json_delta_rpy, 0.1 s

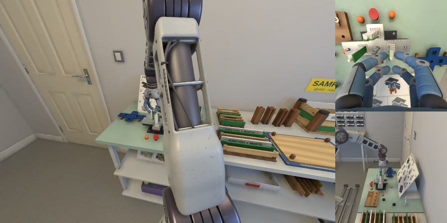R 763 -340 133, 4 1 -100, 90 44 4, 15, tips 18 -15 146, 18 16 146, -18 9 145, -18 -10 145. Base. Head -52 31. Camera 295 119 511, 52 -68 -51, -79 -61 0

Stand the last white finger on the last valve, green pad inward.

{"arm": {"grip": 0.21}}
